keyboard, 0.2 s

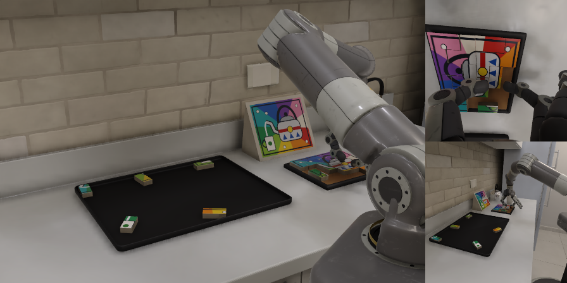R 375 524 1309, 1 100 -1, 51 -1 -86, 26, tips 0 -26 158, 30 124 157, 0 24 160, -30 124 157. Base. Camera 562, 0 33 94, 100 1 0

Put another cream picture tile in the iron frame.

> a17 r9 s11 q7 index 0 1 0
